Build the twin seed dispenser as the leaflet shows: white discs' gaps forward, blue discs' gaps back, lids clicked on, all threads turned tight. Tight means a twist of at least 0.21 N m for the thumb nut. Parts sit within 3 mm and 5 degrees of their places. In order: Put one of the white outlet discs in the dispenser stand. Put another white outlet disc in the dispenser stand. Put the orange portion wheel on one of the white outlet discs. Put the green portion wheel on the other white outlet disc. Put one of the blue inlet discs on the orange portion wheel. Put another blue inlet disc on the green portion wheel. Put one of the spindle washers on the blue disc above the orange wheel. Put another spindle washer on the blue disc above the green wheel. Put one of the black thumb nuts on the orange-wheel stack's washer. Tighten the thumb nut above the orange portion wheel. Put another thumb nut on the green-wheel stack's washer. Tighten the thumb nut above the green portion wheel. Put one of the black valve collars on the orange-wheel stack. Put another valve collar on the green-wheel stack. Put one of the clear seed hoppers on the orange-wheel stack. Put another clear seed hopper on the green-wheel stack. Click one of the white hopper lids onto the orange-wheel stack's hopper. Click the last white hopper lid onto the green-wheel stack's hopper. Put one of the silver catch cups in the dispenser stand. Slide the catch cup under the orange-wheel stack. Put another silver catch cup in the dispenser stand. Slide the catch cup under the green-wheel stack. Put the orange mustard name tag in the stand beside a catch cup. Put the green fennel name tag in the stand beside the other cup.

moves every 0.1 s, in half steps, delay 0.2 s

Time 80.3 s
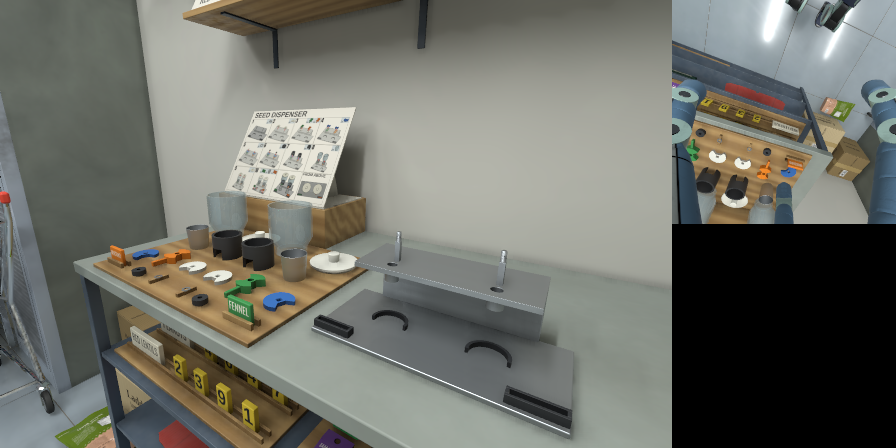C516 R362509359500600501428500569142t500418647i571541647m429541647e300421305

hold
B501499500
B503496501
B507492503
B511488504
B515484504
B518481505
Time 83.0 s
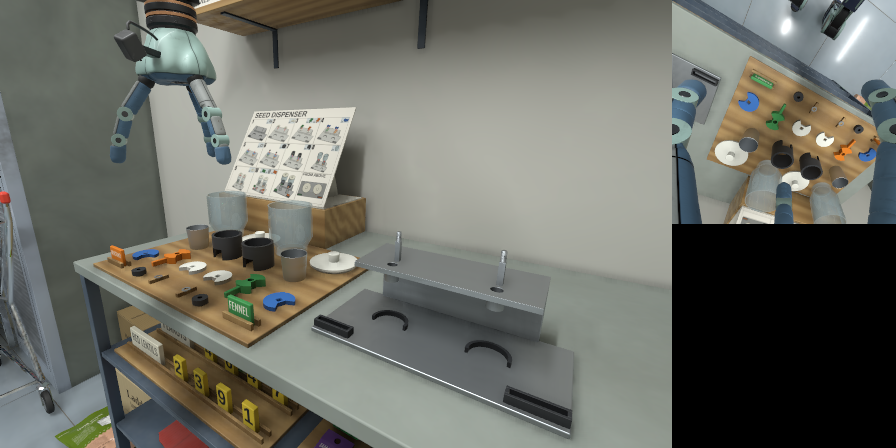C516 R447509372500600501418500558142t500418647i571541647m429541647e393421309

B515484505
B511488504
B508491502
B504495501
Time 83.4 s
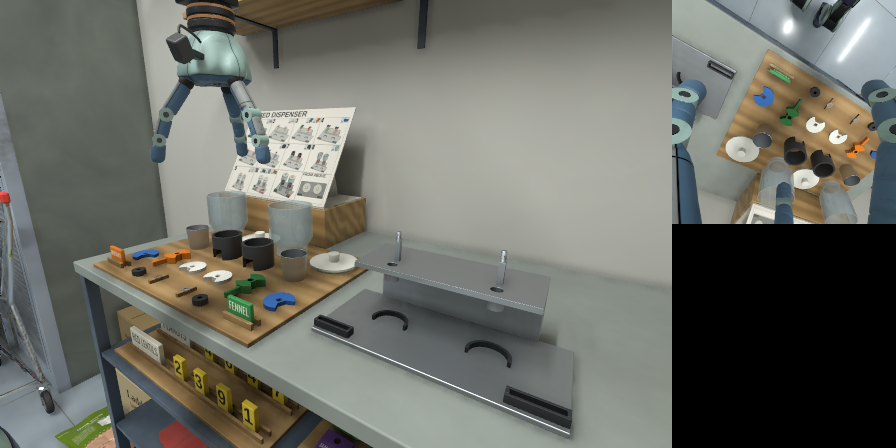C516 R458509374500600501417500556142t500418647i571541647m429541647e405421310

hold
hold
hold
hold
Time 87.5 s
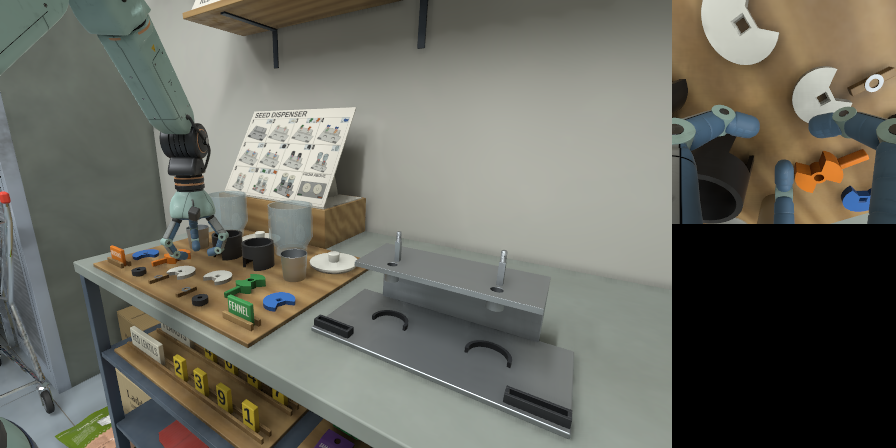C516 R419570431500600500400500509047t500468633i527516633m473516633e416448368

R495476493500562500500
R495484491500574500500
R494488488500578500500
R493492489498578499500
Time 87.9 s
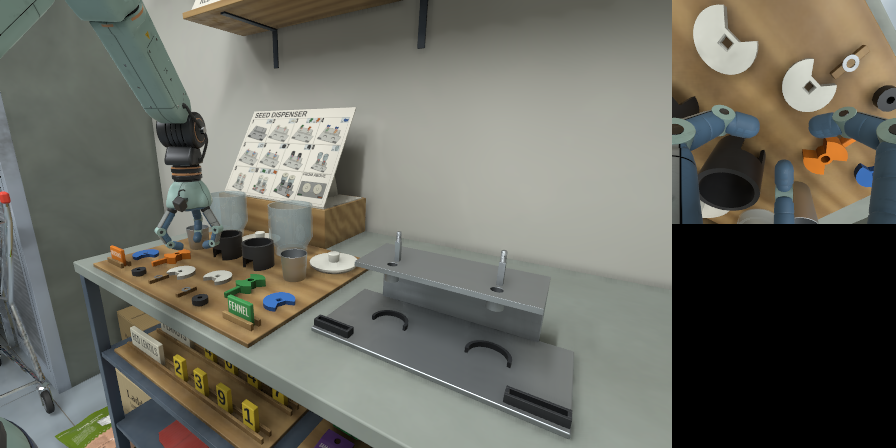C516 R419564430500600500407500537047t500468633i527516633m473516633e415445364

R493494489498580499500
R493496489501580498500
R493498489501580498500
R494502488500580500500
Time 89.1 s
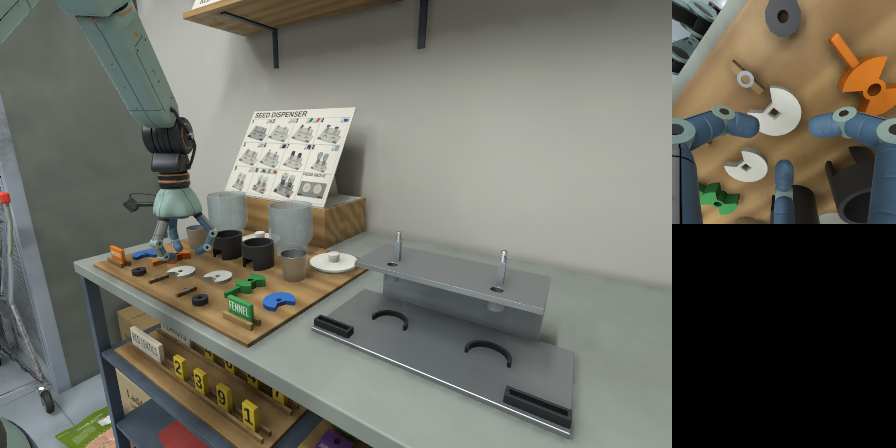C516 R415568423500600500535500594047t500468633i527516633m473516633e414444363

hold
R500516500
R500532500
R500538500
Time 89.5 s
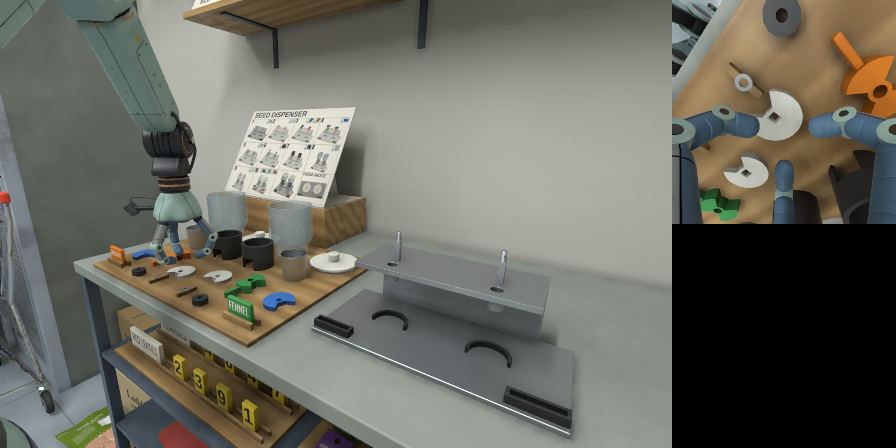C516 R415569423500600500535500594047t500468633i527516633m473516633e414444364

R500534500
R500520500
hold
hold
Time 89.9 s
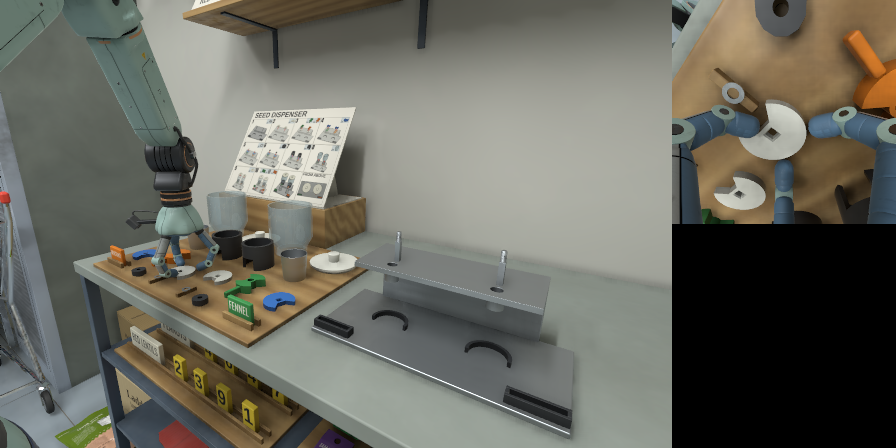C516 R415577423500600500535500594047t500468633i527516633m473516633e414448368

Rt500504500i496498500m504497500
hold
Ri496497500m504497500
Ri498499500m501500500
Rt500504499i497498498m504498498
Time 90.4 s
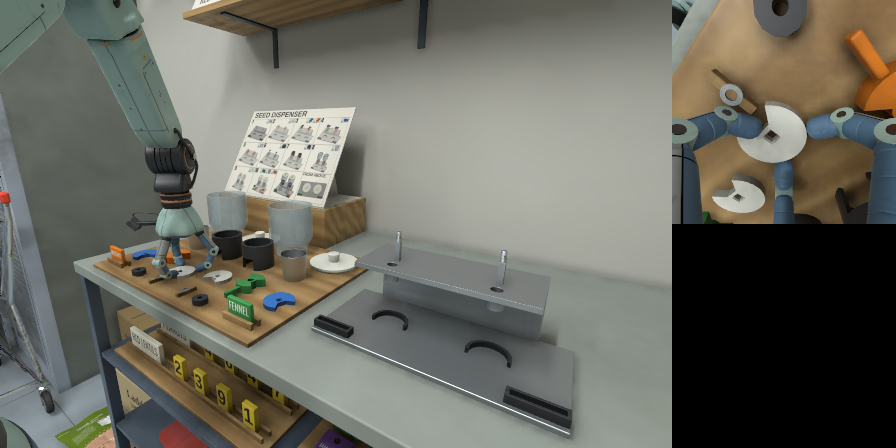C516 R415577423500600500535500594042t500471633i525515633m475514633e414448368

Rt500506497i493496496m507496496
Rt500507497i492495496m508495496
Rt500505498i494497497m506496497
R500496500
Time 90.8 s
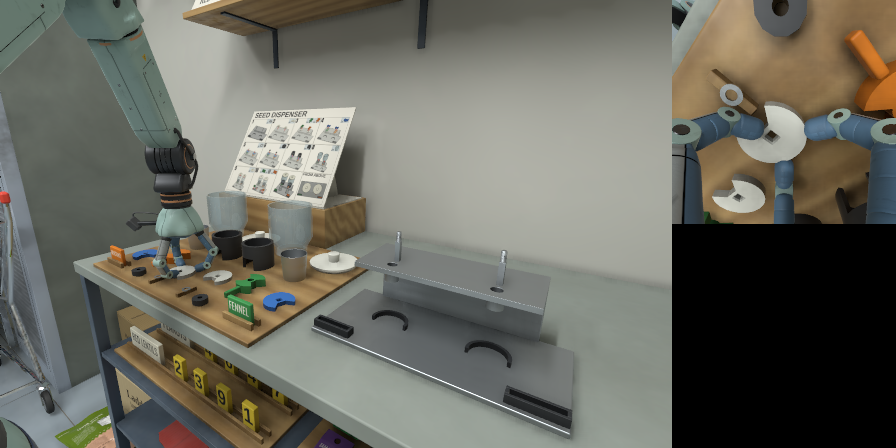C516 R415577423500600500535500594039t500472633i523514632m476514632e414448368

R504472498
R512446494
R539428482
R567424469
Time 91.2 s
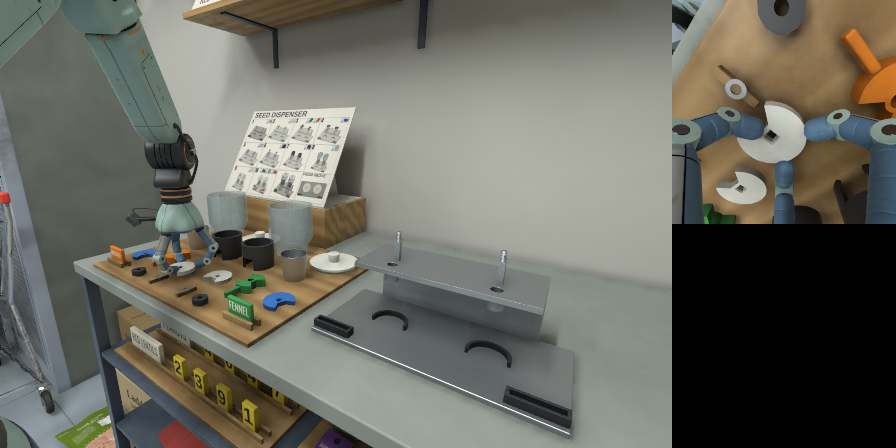C516 R415573423500600500535500594038t500472633i523514632m477514632e414447367

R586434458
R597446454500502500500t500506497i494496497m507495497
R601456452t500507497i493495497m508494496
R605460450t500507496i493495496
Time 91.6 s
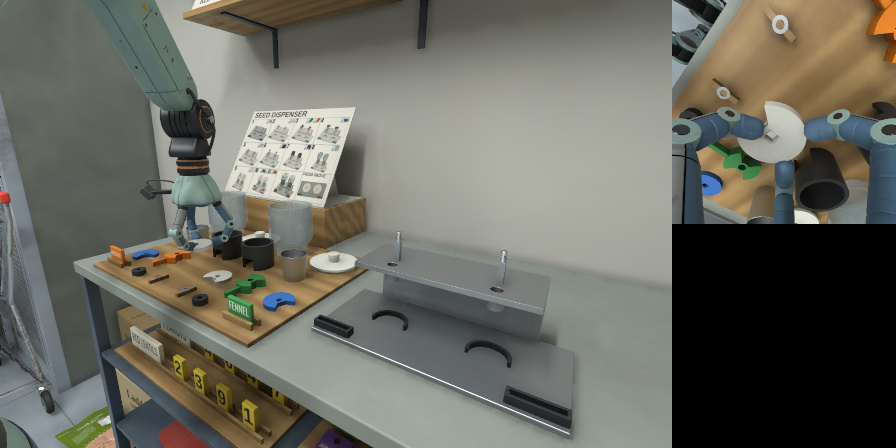C516 R431558416500600501535500594038t500472633i523514632m477514632e418438355

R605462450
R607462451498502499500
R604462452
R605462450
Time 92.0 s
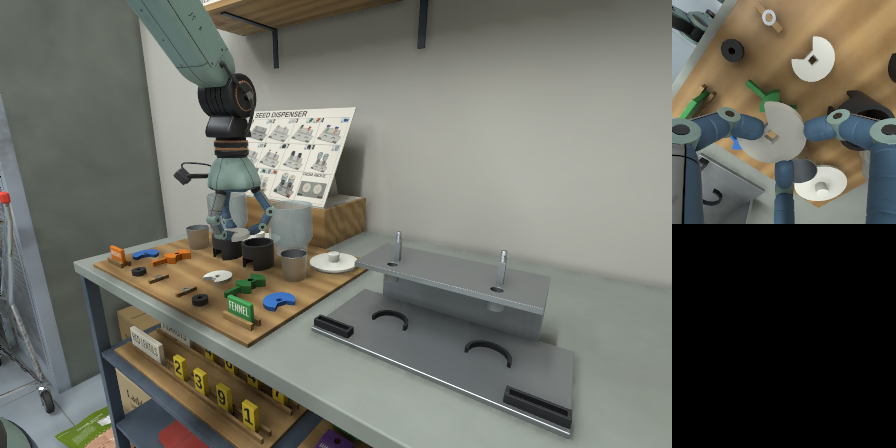C516 R453549405499600501536499593038t500473633i523514632m477514632e424433344

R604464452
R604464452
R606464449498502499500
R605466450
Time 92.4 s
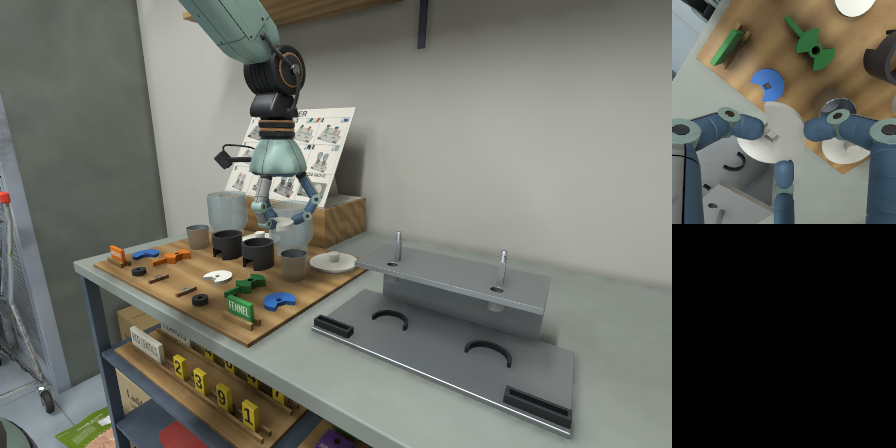C516 R476541395500600501536500593038t500473632i523514632m477514632e430432338

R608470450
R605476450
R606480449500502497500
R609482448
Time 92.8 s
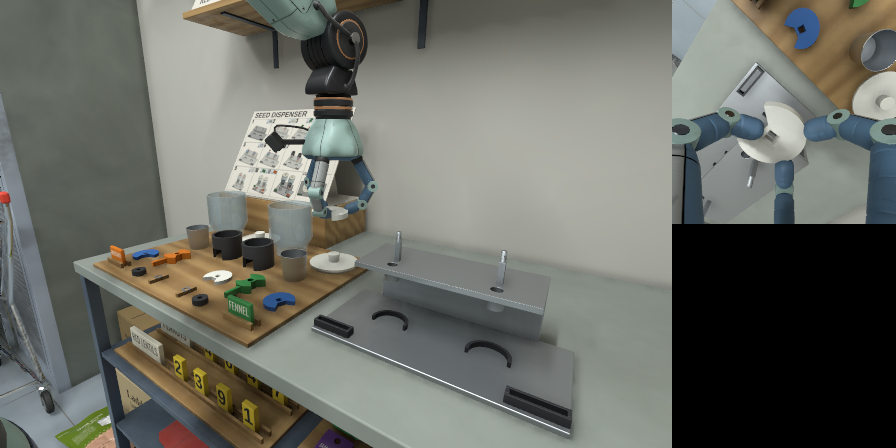C516 R499534384500600500537500593038t500473632i523514632m477514632e437433335

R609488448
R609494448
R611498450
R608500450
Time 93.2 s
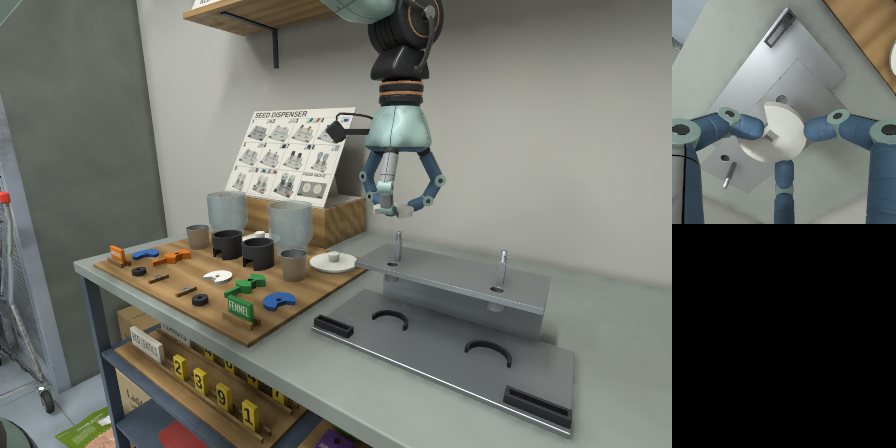C516 R523530373500600501538499593038t500473632i523514632m477514632e449439334

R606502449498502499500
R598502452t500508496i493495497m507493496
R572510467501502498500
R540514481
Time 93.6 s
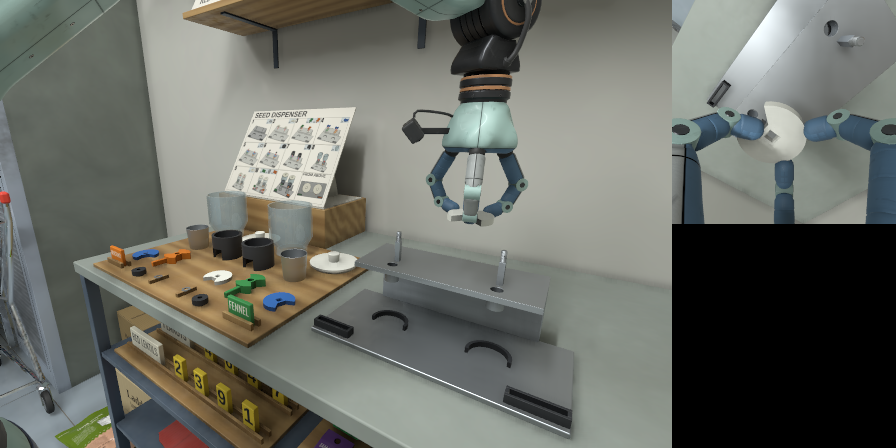C516 R547530362500600500538500592038t500473632i523514632m477514632e465450332

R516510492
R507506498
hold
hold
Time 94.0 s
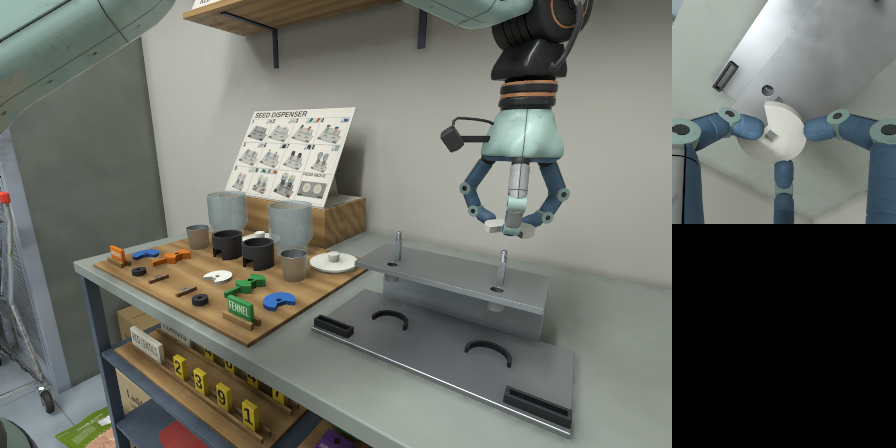C516 R555532358500600501539499592038t500472633i523514632m476513632e473458330

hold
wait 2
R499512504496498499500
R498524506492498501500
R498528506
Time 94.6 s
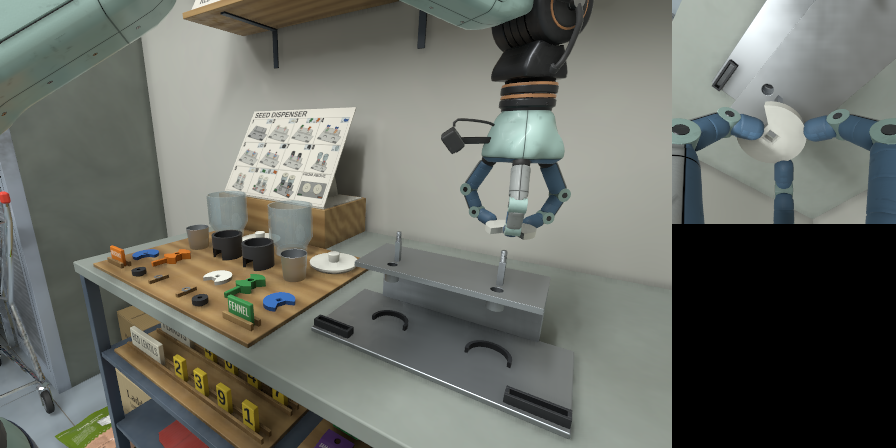C516 R555533358501600501539499592038t500472633i523514632m476513632e473459330

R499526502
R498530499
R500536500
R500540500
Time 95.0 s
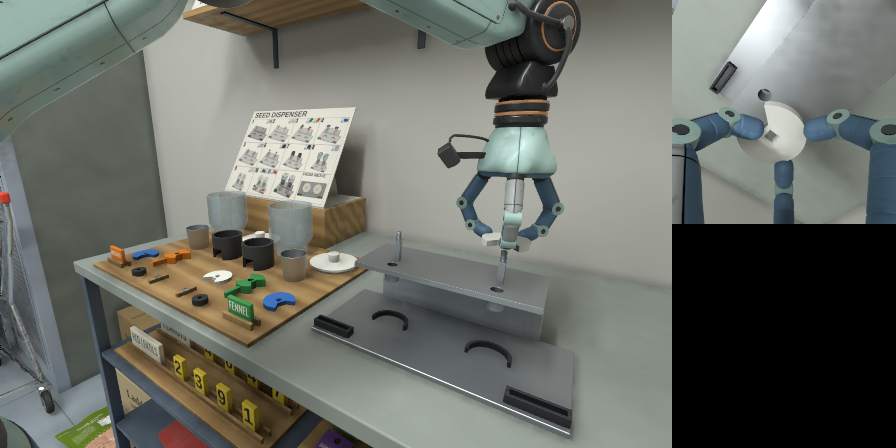C516 R555538359500600497538503592038t500472633i523514632m476513632e474461332

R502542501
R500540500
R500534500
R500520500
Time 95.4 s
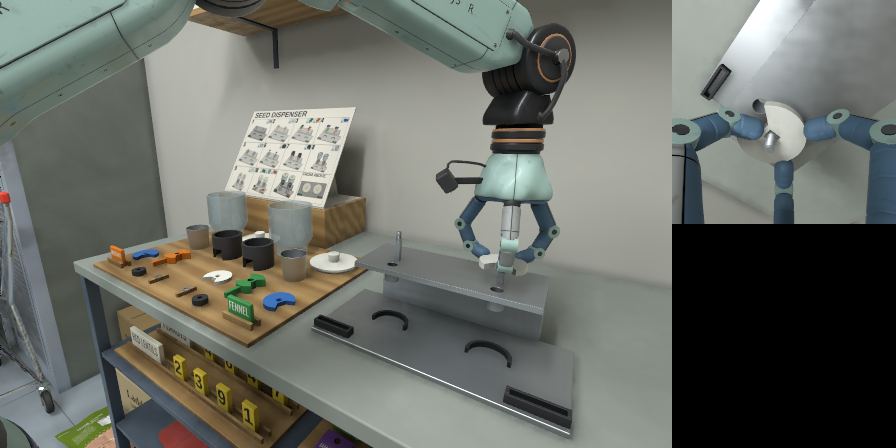C516 R555546359500600497538503592038t500472633i523514632m476513632e475463333

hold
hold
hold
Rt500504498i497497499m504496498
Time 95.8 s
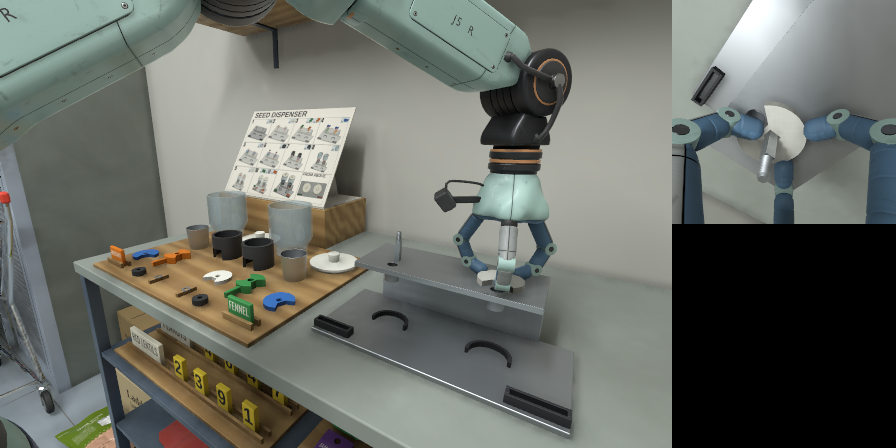C516 R555551359500600497538503592038t500472633i523514632m476513632e476464333

Rt500500501i499500500m501500500
Rt500498500i502501500m498501500
Rt500496500i503502500m497502500
Rt500497499
hold
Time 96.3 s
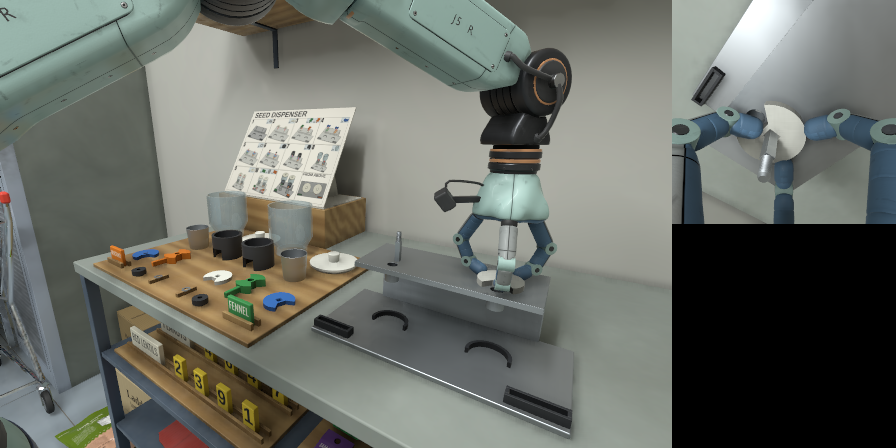C516 R555551359500600497538503592041t500471633i524514632m476514633e476464333

hold
Ri501500500
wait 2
R499484502
R496456502
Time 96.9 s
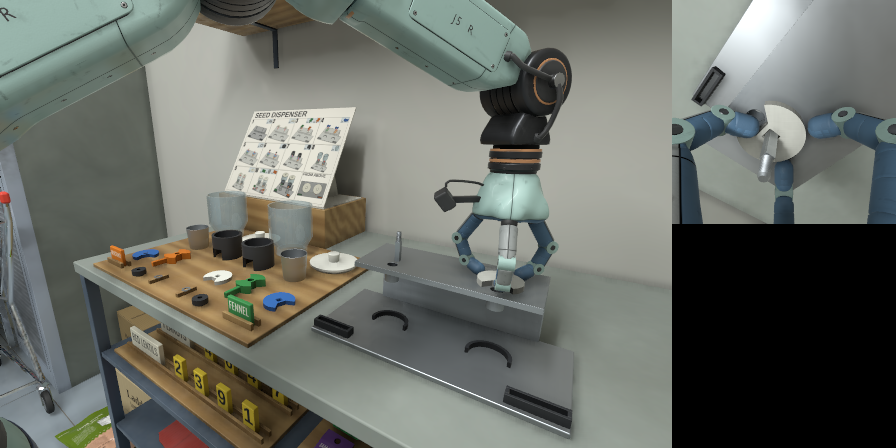C516 R555551359500600497538503592046t500468632i527516632m473515632e476464333

R480432510
R457424522500502500500
R430432537500504500500
R407456547500506500500
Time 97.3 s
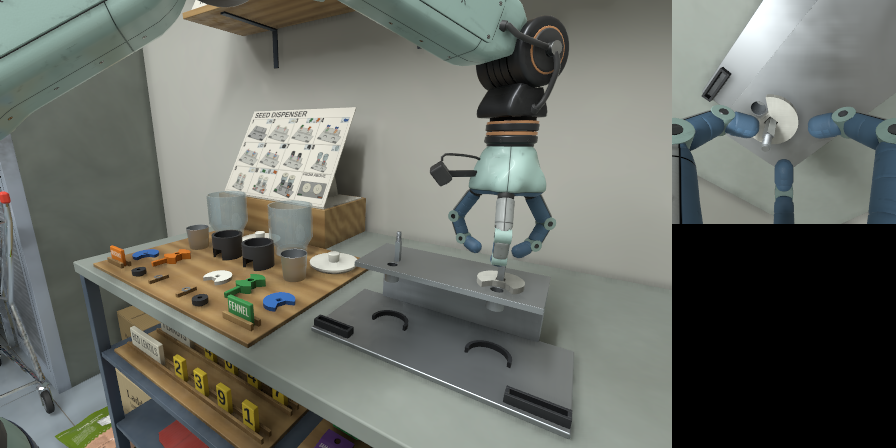C516 R552541360500600497538502592046t500468632i527516632m473515632e473460333

R392480553502506501500
R387496556502506501500
R388508555502506501500
R390516556502506501500
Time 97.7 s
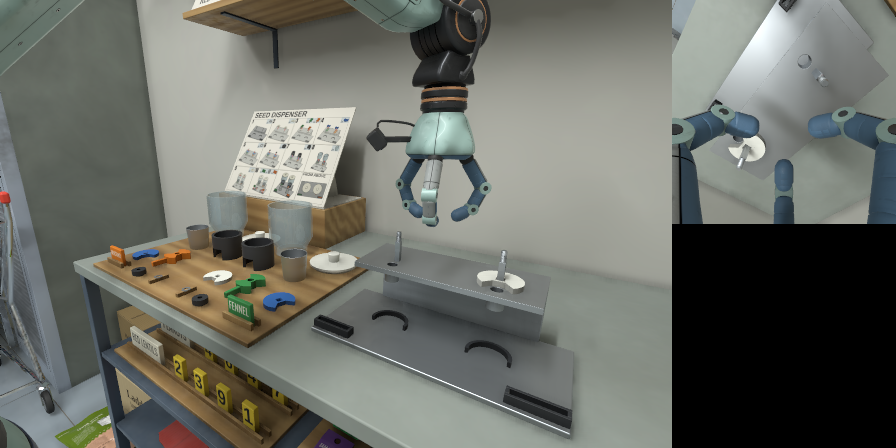C516 R531533371501600498542501591046t500468632i527516632m473515632e459446335

R390524556500506503500
R393530556500506503500
R394536554502506501500
R394540554
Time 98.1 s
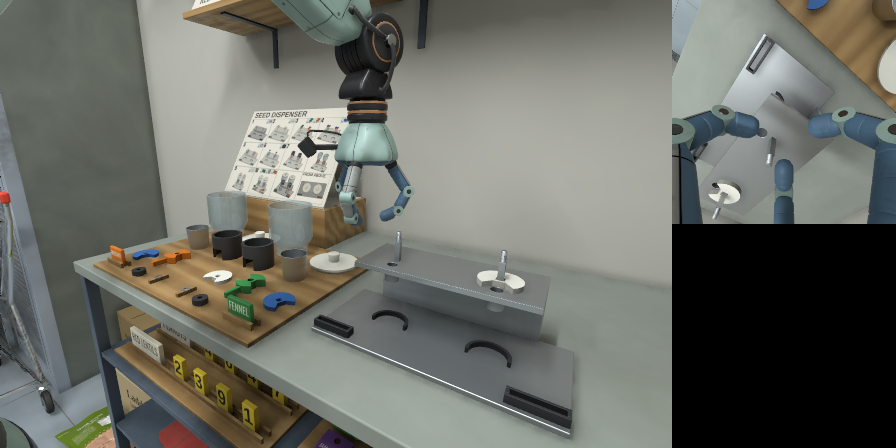C516 R507537383500600498546501589047t500468632i527516632m473515632e445438337

R395544553502504501500
R395546553502506501500
R395548553502506501500
R395548553502506501500
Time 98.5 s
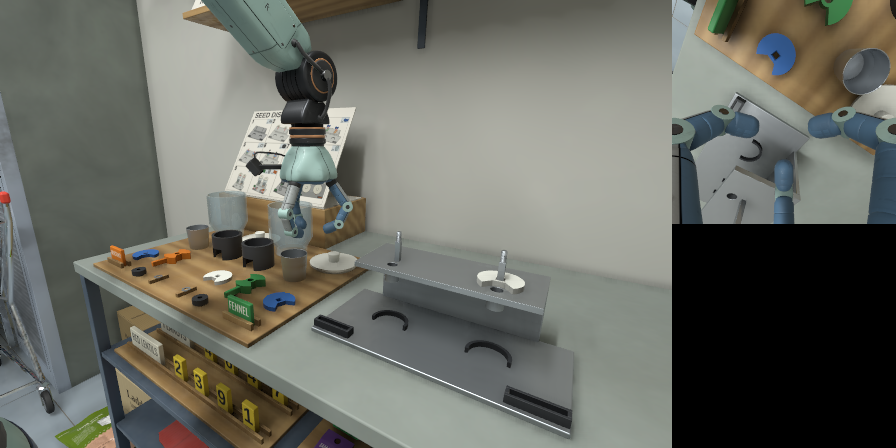C516 R483546394501600499550501587047t500468632i527516632m473515632e436435340

R395546553502506501500
R395546553502506501500
R397546551502504501500
R397548551502504501500
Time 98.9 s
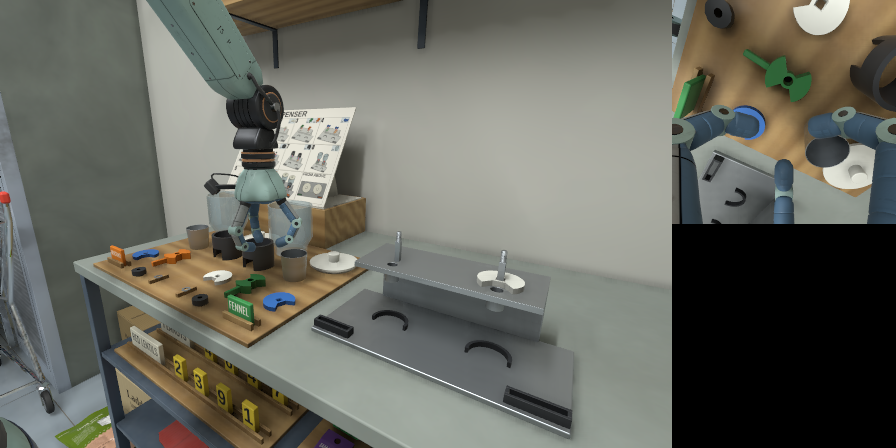C516 R461556405501600499554500584047t500468632i527516632m473515632e430437347

R413546543502504501500
R443540531502504501500
R468530518
R488514506
